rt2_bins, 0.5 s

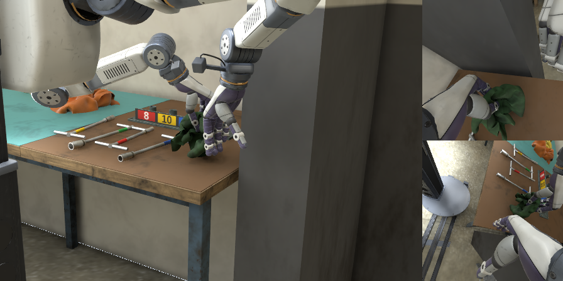R 287 -328 102, -13 -37 -92, 35 85 -39, 96, tips 15 -12 123, 21 106 124, 4 106 125, -13 107 122, -28 104 102. L 443 -169 86, 0 0 -100, -74 67 0, 3, tips 17 -41 123, 21 -60 126, 4 -60 125, -13 -54 122, -28 -55 109. Camera -650 -815 439, 83 47 -29, 50 -87 3

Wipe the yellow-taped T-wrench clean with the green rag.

0 128 128 128 128 128 128 0 128 128 128 128 128 128 128 128 128 128 128 128 128 128 128 125 125 95 129 128 126 255 128 128 128 128 128 128 128 128 128 128 128 128 128 128 128
